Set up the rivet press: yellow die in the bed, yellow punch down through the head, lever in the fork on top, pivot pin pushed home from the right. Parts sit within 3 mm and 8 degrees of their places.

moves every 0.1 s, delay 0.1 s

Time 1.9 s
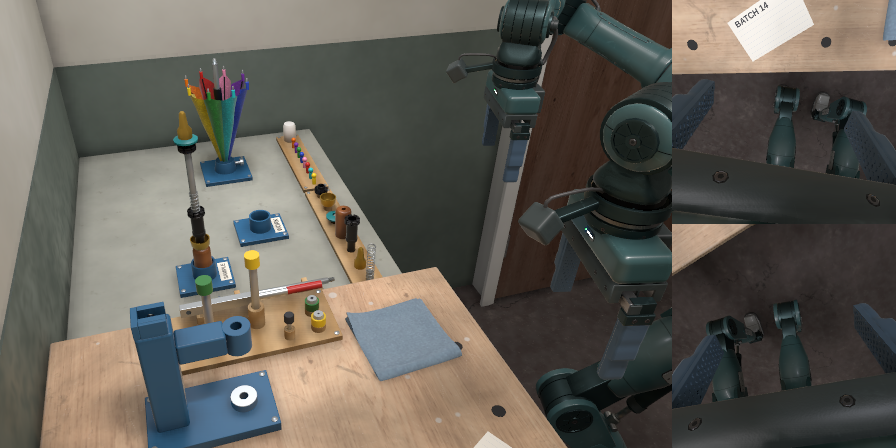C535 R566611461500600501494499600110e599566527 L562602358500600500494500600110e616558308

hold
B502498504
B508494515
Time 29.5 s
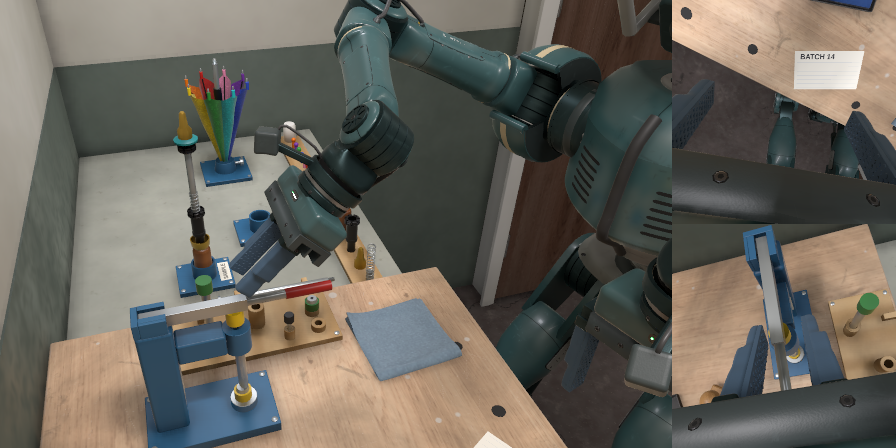C535 R474604385433571480470499595030e513556470 L562602328500600501445500583110e634558311

R520504547502500496500
R518517543502501496500
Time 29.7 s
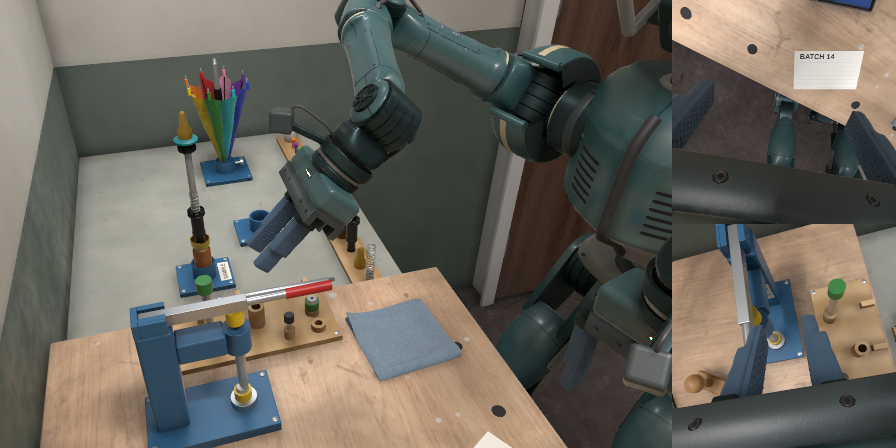C535 R478604392434573480470499595030e513555475 L562602328500600501445500583110e634558311

R514530537502501496500
R510541526
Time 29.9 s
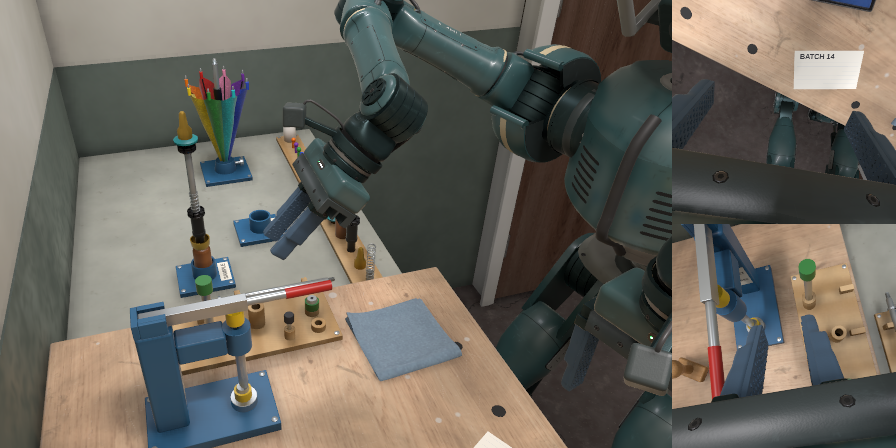C535 R482610402437575481470498595030e512558487 L562602328500600501445500583110e634558311

R506547515501500497500
R504550509501501497500
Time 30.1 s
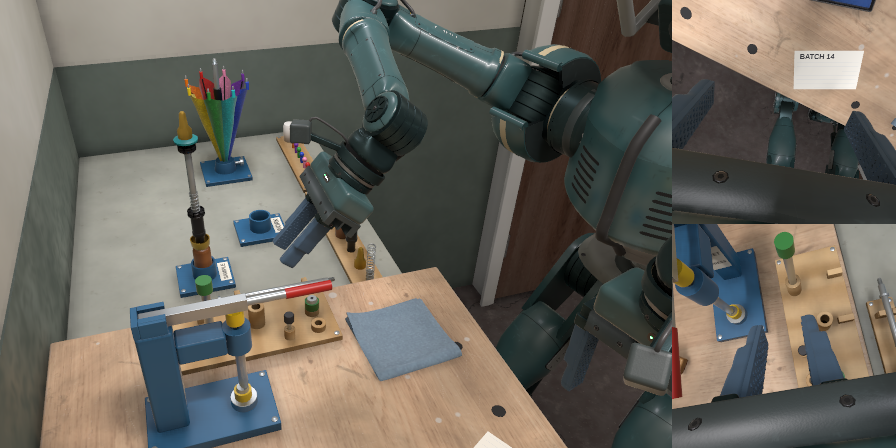C535 R483617405437576482470498595030e512560488 L562601328500600501445500583110e634558311

R502547507501501498500e493517498
R502538505501500498500e495513496
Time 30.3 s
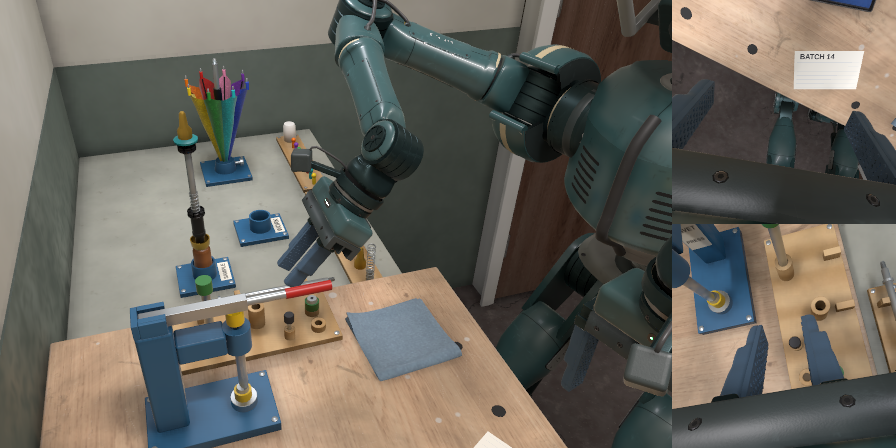C535 R484630407439577483471498596030e509566488 L562602328500600501445500583110e634558311

R502528503e496510497
R501515501e498506498
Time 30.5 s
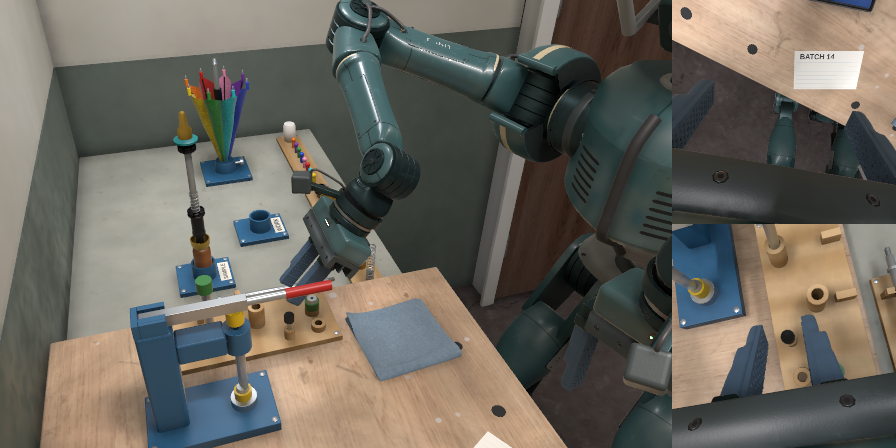C535 R484636408440578483470498596030e509568488 L562602328500600500445500584110e634558311

hold
R500500500
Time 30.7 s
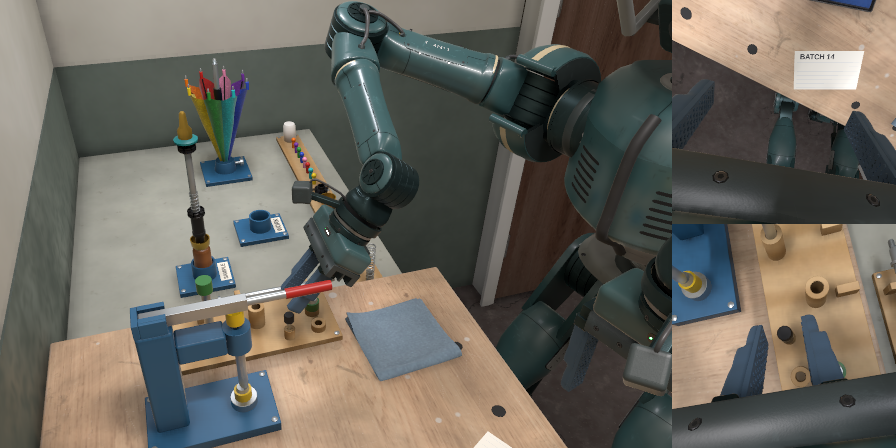C535 R485638408440578483470498595030e508568487 L562602328500600501445500583110e634558311

hold
R500502500
R498508499
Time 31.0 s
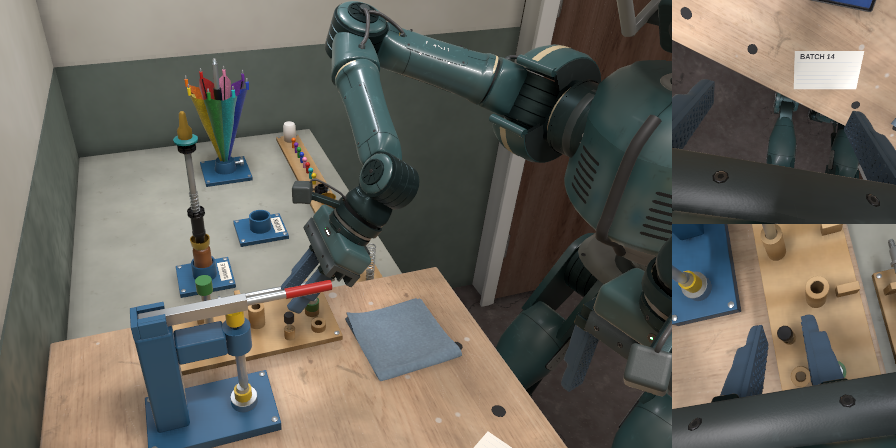C535 R485637408440578483470498595030e508569487 L562602328500600501445500583110e634558311

R495515497499500499500
R494517496
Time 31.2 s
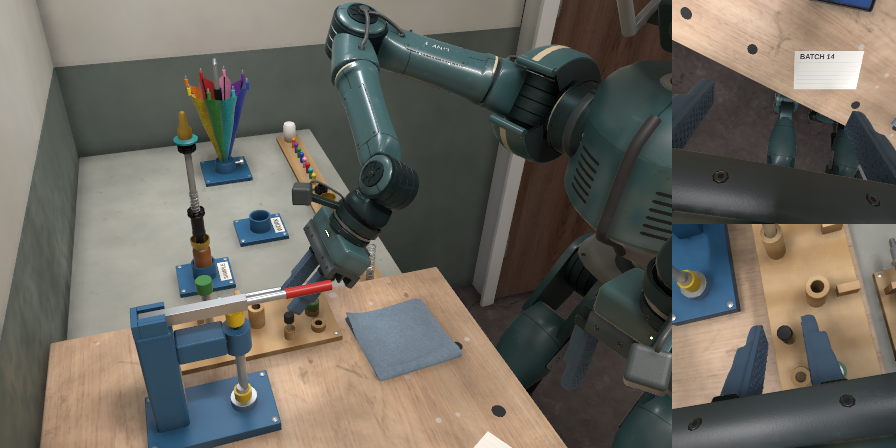C535 R484640408440578483470498595030e508570487 L562602328500600501445500583110e634558311

R494515497
R496509498
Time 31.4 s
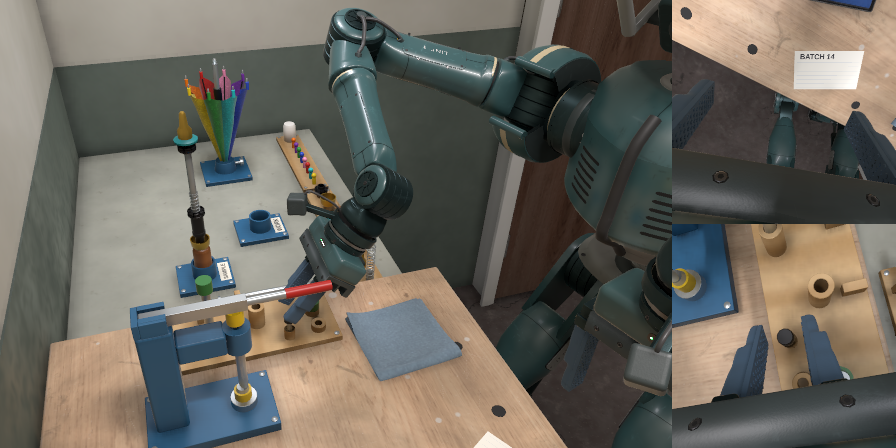C535 R483643407441579482470499596030e507572486 L562602328500600501445500583110e634558311

hold
hold
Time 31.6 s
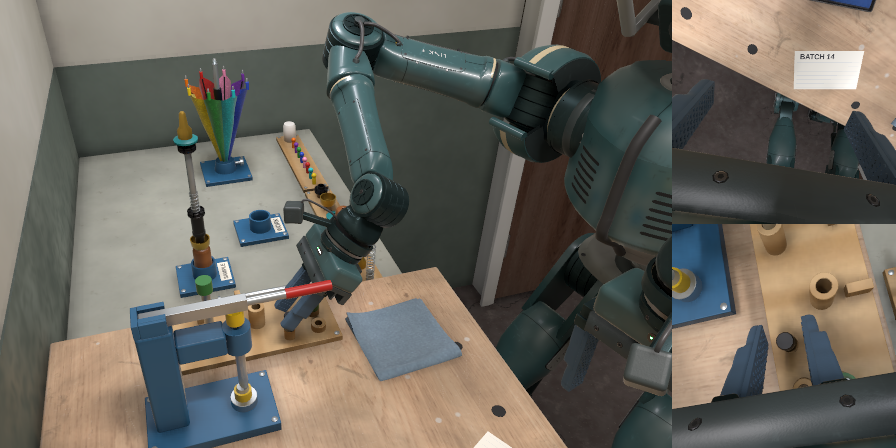C535 R482645407441579482470499596030e507572485 L562602328500600501445500583110e634558311

R501500500500500500477
hold
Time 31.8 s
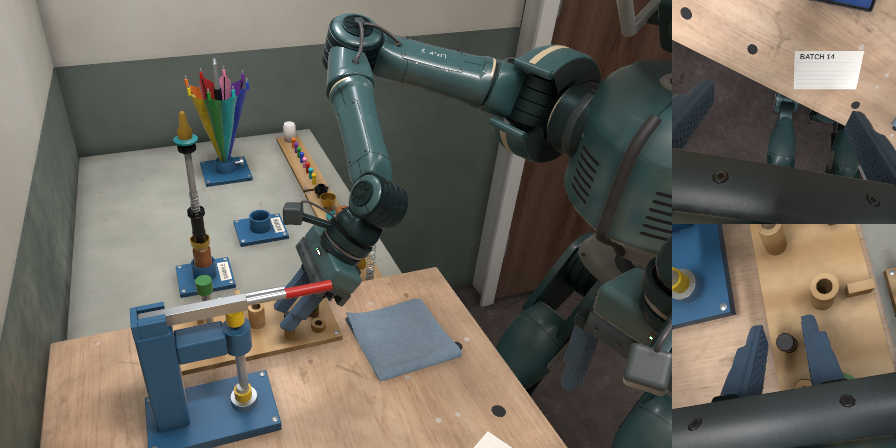C535 R482645407441579482470499595030e507572485 L562602328500600501445500583110e634558311

R500500500
hold
